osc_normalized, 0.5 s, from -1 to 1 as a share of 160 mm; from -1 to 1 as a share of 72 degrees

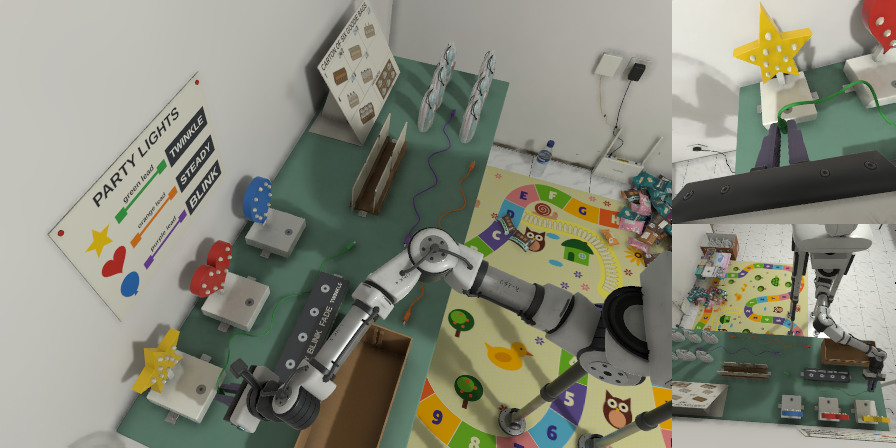R 928 226 116, 76 -7 -64, -10 -100 -1, 11. Base. Camera 630 452 1105, 16 -57 -80, -96 -28 0

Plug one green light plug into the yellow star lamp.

[0.018, 0.020, -0.047, 0.000, 0.000, 0.000, 0.99, 0.000, 0.000, 0.000]
